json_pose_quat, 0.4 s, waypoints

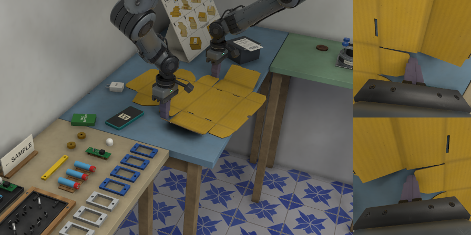R 429 -205 13, 0 0 -100, -36 93 0, 0. L 296 142 13, 0 0 -100, -35 94 1, 0. Base. Camera -846 955 913, 67 -51 -54, -58 -81 4
{"right": {"position": [0.429, -0.205, 0.013], "rotation": [0.001, -0.182, 0.983, 0.000], "gripper": 0.000}, "left": {"position": [0.296, 0.142, 0.013], "rotation": [0.000, 0.180, -0.984, -0.002], "gripper": 0.000}, "base": [0.000, 0.000, 0.000]}

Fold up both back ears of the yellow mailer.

{"right": {"position": [0.422, -0.187, 0.042], "rotation": [-0.014, -0.184, 0.981, 0.059], "gripper": 0.001}, "left": {"position": [0.303, 0.123, 0.042], "rotation": [-0.013, 0.180, -0.982, 0.057]}}
